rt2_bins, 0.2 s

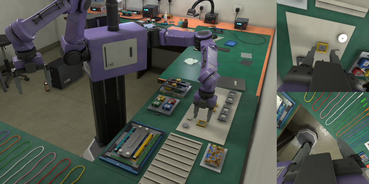R 365 -459 1090, 0 0 -100, 0 -100 0, 94. L 584 203 848, -1 0 -100, -83 -55 1, 51. Base. Camera 1260 -489 1563, -75 40 -53, 47 88 -1

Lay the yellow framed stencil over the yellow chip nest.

0 128 128 128 128 128 128 0 128 128 128 128 128 128 117 128 128 128
